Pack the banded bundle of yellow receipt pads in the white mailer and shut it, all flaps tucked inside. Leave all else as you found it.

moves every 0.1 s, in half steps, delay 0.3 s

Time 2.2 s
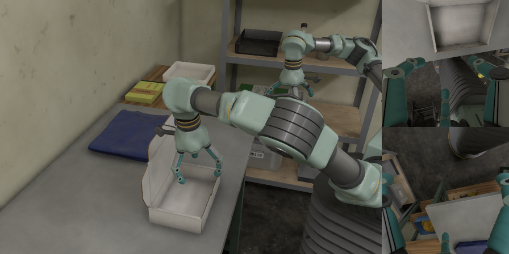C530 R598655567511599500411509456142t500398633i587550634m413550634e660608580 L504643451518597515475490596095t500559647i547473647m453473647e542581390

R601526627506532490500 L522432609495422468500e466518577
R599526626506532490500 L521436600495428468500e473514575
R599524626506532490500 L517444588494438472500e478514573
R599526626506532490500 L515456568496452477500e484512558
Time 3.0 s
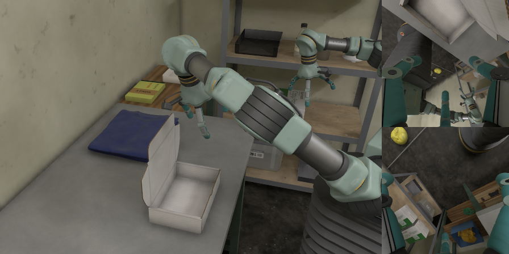C530 R629664607521598499403521489142t500398633i587550634m413550634e683612584 L510625482531591528417511555104t500560647i552470647m448470647e534584410

R545508556504514495500
R526504532503508497500
hold
hold
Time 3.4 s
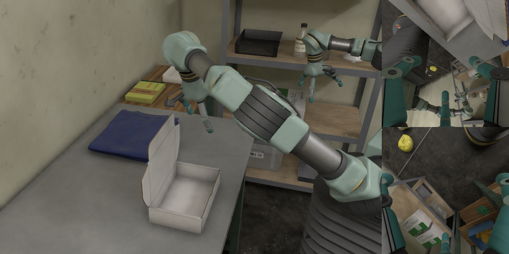C530 R640667621524597499403524501142t500398633i587550634m413550634e686614584 L511623484531591529415513551104t500560647i552470647m448470647e534585411

hold
hold
hold
hold
hold
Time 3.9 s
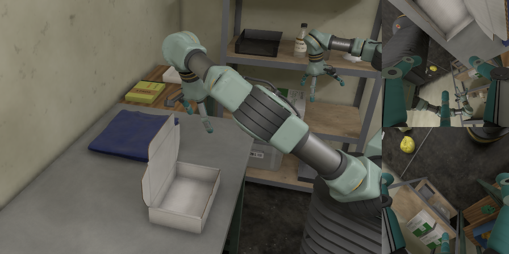C530 R642668624525597499403525503142t500398633i587550634m413550634e685614584 L510624484531591529415513551104t500560647i552470647m448470647e534585411

hold
R500494494 L504496495
hold
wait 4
B500498502
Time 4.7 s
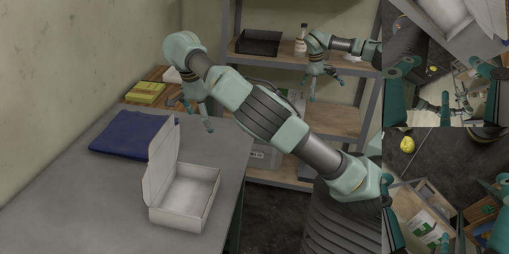C530 R641667623525597499403525503142t500398633i587550634m413550634e686614584 L511623483531591529415513551104t500560647i552470647m448470647e534584410

B501493506
B502487511
B504482515
B505477519
B506472524
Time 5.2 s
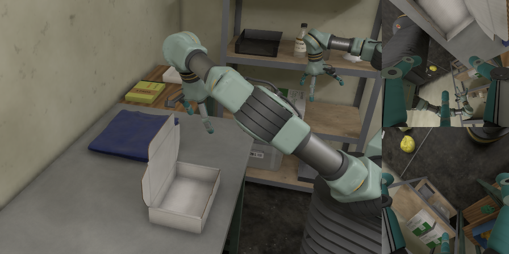C530 R640667624525597500403525502142t500398633i587550634m413550634e685614586 L511623482531590530414513550104t500560647i552470647m448470647e536584410

B506466529
B508462533
B509457536
B510453540
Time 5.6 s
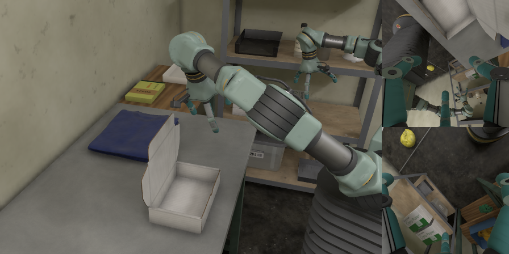C530 R634667633525597501403525495142t500398633i587550634m413550634e681614598 L515623484529590531411513544104t500560647i552470647m448470647e544584413

B511449544
B512445548
B513441551
B514438553
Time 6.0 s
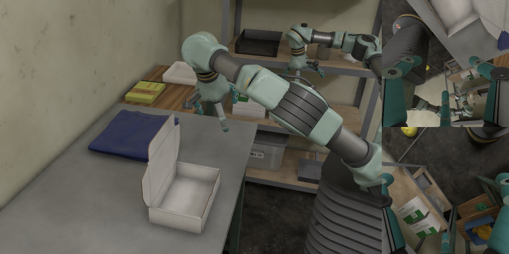C530 R623667647525597504404525485142t500398633i587550634m413550634e674614617 L521623485525590534407513534104t500560647i552470647m448470647e557585418

B515435556
B515432558
B516429561
B517427562
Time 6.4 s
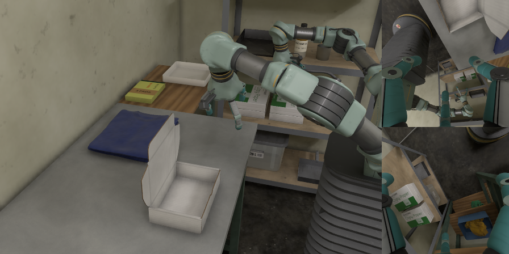C530 R607667663524597507408525471142t500398633i587550634m413550634e661614641 L529623488520590538403513520104t500560647i552470647m448470647e574585427

B518426564
B518425565
B518424566
B518422567
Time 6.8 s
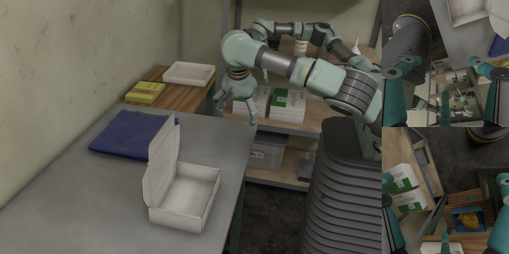C530 R584667679522597511414525456142t500398633i587550634m413550634e641614666 L537623493513591541401513503104t500560647i552470647m448470647e593585441

B518422567
B518422567
B518423566
B518424566
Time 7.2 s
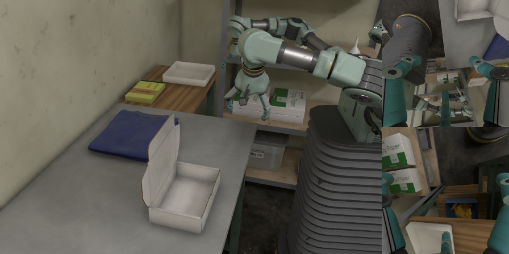C530 R557667691520597515424525441142t500398633i587550634m413550634e615614689 L545623500505590542402513485104t500560647i552470647m448470647e609585459

B518425565
B517427564
B517429562
B516431559
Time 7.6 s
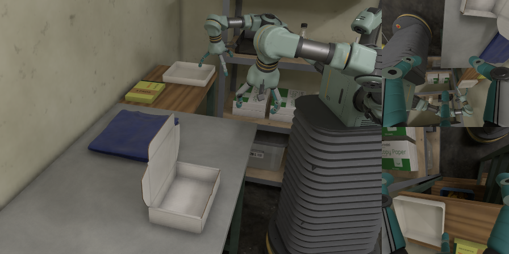C530 R528667698517597519436525428142t500398633i587550634m413550634e586614707 L551623509497591542406513467104t500560647i552470647m448470647e622585479

B515433557
B514436555
B514439552
B513443549
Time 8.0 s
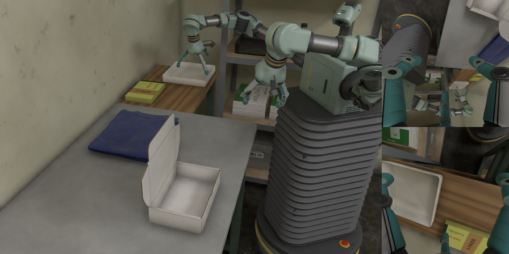C530 R501667700513597521449525418142t500398633i587550634m413550634e557614718 L556623517490591541413513452104t500560647i552470647m448470647e630585500

B512447546
B510451542
B509455538
B508460535
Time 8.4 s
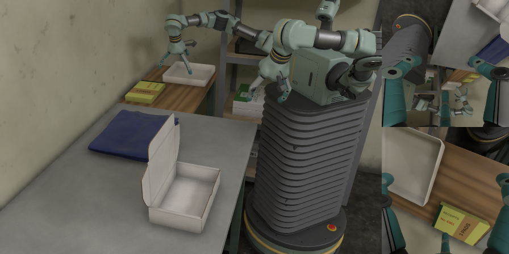C530 R478668698510597523460525412142t500398633i587550634m413550634e532614724 L558623524485591540421513441104t500560647i552470647m448470647e635585518

B507464531
B506469526
B505474522
B504480518
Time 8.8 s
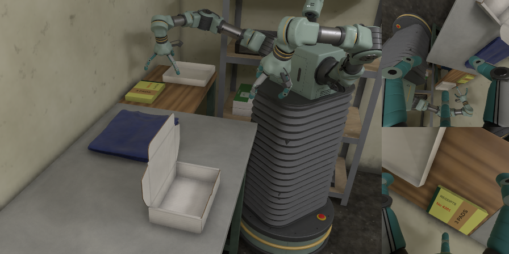C530 R463667695508597524469525408142t500398633i587550634m413550634e513614726 L560623530481591538427513433104t500560647i552470647m448470647e636584531

B503485513
B502490508
hold
hold
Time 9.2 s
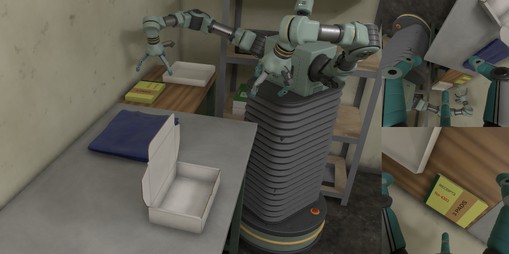C530 R455668692507597524474525407142t500398633i587550634m413550634e503614726 L560623532479591537430513429104t500560647i552470647m448470647e637585538

hold
hold
hold
hold
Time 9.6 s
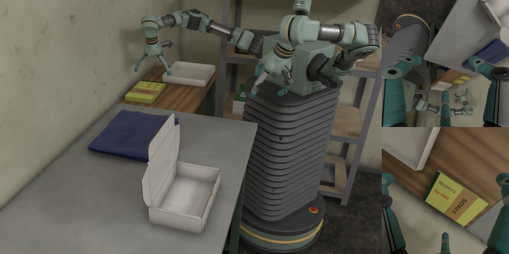C530 R454667692507597524475525407142t500398633i587550634m413550634e502614726 L560623533479591537431513429104t500560647i552470647m448470647e637584538

R496508505i498499501m502499501
R487520510t500506504i491495506m509495506
R474544518t500503502i498499502m502499502
R460564525t500505503i492496505m508496505
